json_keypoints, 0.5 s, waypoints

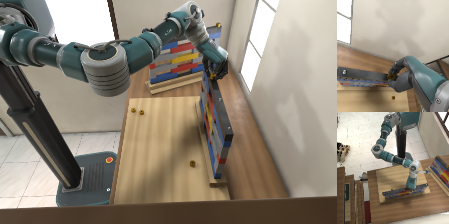R 676 -181 299, -1 1 -100, 86 -51 -1, 14, tips 14 33 124, 24 62 125, 6 62 125, -10 42 56, -22 41 52. Base. Camera 417 -797 743, 11 71 -70, 99 -17 -2
{"arm": {"points": [676.6, -181.9, 418.8, 661.2, -172.6, 298.9, 690.4, -189.8, 298.6], "thumb": [14.5, 32.9, 123.8], "index": [23.7, 61.5, 124.9], "middle": [5.9, 62.2, 124.8], "ring": [-10.3, 41.5, 56.3], "little": [-21.5, 40.6, 51.6]}, "base": [0.0, 0.0, 0.000]}

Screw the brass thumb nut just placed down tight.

{"arm": {"points": [677.1, -181.3, 418.7, 677.2, -170.9, 298.7, 677.2, -190.9, 298.6], "thumb": [15.6, 40.8, 121.8], "index": [22.6, 57.5, 123.9], "middle": [5.9, 57.1, 123.8], "ring": [-10.2, 43.5, 55.4], "little": [-21.1, 40.6, 51.6]}, "base": [-0.6, -0.3, 0.000]}
